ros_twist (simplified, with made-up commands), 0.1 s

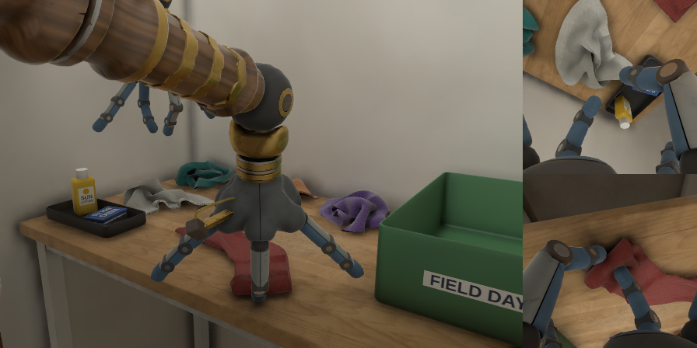R 325 -168 23, 17 11 -98, 82 54 21, 22, tips 0 -20 179, 146 0 157, 0 22 179, -146 0 158. L 549 231 199, 0 0 -100, -26 -97 -1, 41, tips 0 30 179, 146 0 158, 0 -30 179, -144 0 160. Base. Camera -181 -481 339, 83 50 -25, 52 -86 0

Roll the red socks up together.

right_twist: {linear: {x: 0.006, y: 0.008, z: -0.002}, angular: {x: 0.00, y: 0.00, z: 0.00}}
right_gripper: {position: 0.014}
right_thumb: {thumb_x: 0.000, thumb_y: 0.019, thumb_z: 0.000}
right_index: {index_x: 0.000, index_y: 0.000, index_z: 0.000}
right_middle: {middle_x: 0.000, middle_y: -0.018, middle_z: 0.000}
right_ring: {ring_x: 0.000, ring_y: 0.000, ring_z: 0.000}
left_twist: {linear: {x: 0.000, y: 0.000, z: 0.000}, angular: {x: 0.00, y: 0.00, z: 0.00}}
left_gripper: {position: 0.040}
left_thumb: {thumb_x: 0.000, thumb_y: 0.000, thumb_z: 0.000}
left_index: {index_x: 0.000, index_y: 0.000, index_z: 0.000}
left_middle: {middle_x: 0.000, middle_y: 0.000, middle_z: 0.000}
left_ring: {ring_x: 0.000, ring_y: 0.000, ring_z: 0.000}
cmd_vel: {linear: {x: 0.000, y: 0.000}, angular: {z: 0.00}}
